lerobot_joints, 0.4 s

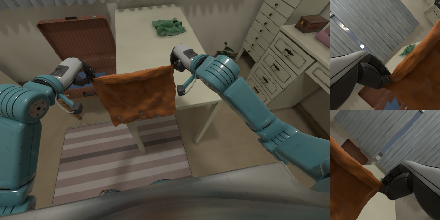R joints 31 27 -34 128 5 -71 35, 524 -120 1030, 50 12 -86, 83 21 51, 0, tips 14 45 122, 21 56 125, 4 53 123. L joints 19 25 -12 131 19 -67 15, 514 184 1029, 49 -15 -86, -83 24 -51, 0, tips 16 -44 123, 22 -55 125, 5 -52 124. Torso joints 336. Base. Head -10 58. Camera 126 -12 1377, 52 -9 -85, -17 -99 0
{"right_j1.pos": 30.9, "right_j2.pos": 27.2, "right_j3.pos": -33.6, "right_j4.pos": 127.9, "right_j5.pos": 4.7, "right_j6.pos": -70.9, "right_j7.pos": 34.9, "right_grip.pos": 0, "right_thumb_x.pos": 14.3, "right_thumb_y.pos": 44.8, "right_thumb_z.pos": 121.9, "right_index_x.pos": 20.6, "right_index_y.pos": 55.6, "right_index_z.pos": 124.8, "right_middle_x.pos": 4.3, "right_middle_y.pos": 52.9, "right_middle_z.pos": 122.7, "left_j1.pos": 18.6, "left_j2.pos": 25.1, "left_j3.pos": -11.9, "left_j4.pos": 130.8, "left_j5.pos": 19.2, "left_j6.pos": -66.8, "left_j7.pos": 14.8, "left_grip.pos": 0, "left_thumb_x.pos": 15.5, "left_thumb_y.pos": -44.4, "left_thumb_z.pos": 122.6, "left_index_x.pos": 21.7, "left_index_y.pos": -54.5, "left_index_z.pos": 125.1, "left_middle_x.pos": 5.4, "left_middle_y.pos": -52.5, "left_middle_z.pos": 123.6, "t1.pos": 335.7, "forward.pos": 0.0, "left.pos": 0.0, "turn_left.pos": 0.0, "pan.pos": -9.9, "tilt.pos": 58.0}

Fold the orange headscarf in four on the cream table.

{"right_j1.pos": 32.7, "right_j2.pos": 26.2, "right_j3.pos": -34.8, "right_j4.pos": 118.2, "right_j5.pos": 4.0, "right_j6.pos": -62.4, "right_j7.pos": 34.9, "right_grip.pos": 0, "right_thumb_x.pos": 20.2, "right_thumb_y.pos": 74.8, "right_thumb_z.pos": 104.1, "right_index_x.pos": 19.6, "right_index_y.pos": 31.6, "right_index_z.pos": 112.6, "right_middle_x.pos": 4.6, "right_middle_y.pos": 45.7, "right_middle_z.pos": 118.7, "left_j1.pos": 20.9, "left_j2.pos": 23.6, "left_j3.pos": -13.5, "left_j4.pos": 121.3, "left_j5.pos": 18.9, "left_j6.pos": -59.4, "left_j7.pos": 12.3, "left_grip.pos": 0, "left_thumb_x.pos": 20.0, "left_thumb_y.pos": -76.0, "left_thumb_z.pos": 103.9, "left_index_x.pos": 19.1, "left_index_y.pos": -30.6, "left_index_z.pos": 112.1, "left_middle_x.pos": 5.1, "left_middle_y.pos": -42.5, "left_middle_z.pos": 118.4, "t1.pos": 336.3, "forward.pos": 0.0, "left.pos": 0.0, "turn_left.pos": 0.0, "pan.pos": -9.9, "tilt.pos": 57.9}
